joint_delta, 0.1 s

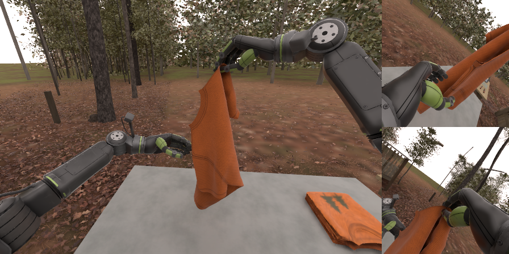R joints 103 23 -49 60 104 -58 -19, 607 -36 591, 36 61 -71, 36 61 71, 0, tips 18 53 119, 22 61 127, 3 51 124, -13 49 122, -27 52 109. L joints 77 36 -64 65 140 -54 13, 601 74 334, -36 -90 -24, -93 37 0, 49, tips 15 -16 124, 21 -79 125, 4 -81 125, -13 -82 121, -27 -85 109. Torso joints 395. Base. Head 5 22. Camera 117 9 621, 92 8 -38, 9 -100 0

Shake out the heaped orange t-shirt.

R500500500500500500499500t503526482i497469485m501492495r500500500l500500500 L489495497527489530510501t499502500i500500501m500502500r500502500l500503500 B500500500 E500501
